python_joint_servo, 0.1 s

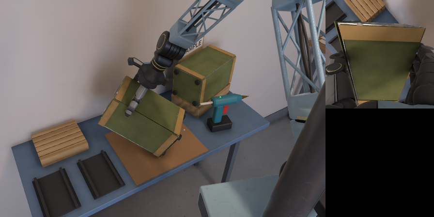R joints -2 35 24 112 26 18 18, 678 342 251, 18 45 -88, 92 -38 -1, 152, tips 0 -94 174, 30 93 176, 0 93 176, -30 93 176. Torso joints 571. Base. Camera -243 426 986, 74 -16 -65, -19 -98 3
arm.servo_j([-0.034, 0.607, 0.420, 1.953, 0.461, 0.307, 0.319])
arm.gripper.move(0.152)
arm.move_thumb(0.000, -0.094, 0.174)
arm.move_index(0.030, 0.093, 0.176)
arm.move_middle(0.000, 0.093, 0.176)
arm.move_ring(-0.030, 0.093, 0.176)
torso.move(0.571)
base.move(0.000, 0.000, 0.000)

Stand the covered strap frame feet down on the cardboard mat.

arm.servo_j([0.131, 0.638, 0.596, 1.996, 0.527, 0.217, 0.205])
arm.gripper.move(0.149)
arm.move_thumb(0.000, -0.069, 0.183)
arm.move_index(0.030, 0.075, 0.182)
arm.move_middle(0.000, 0.081, 0.181)
arm.move_ring(-0.030, 0.079, 0.181)
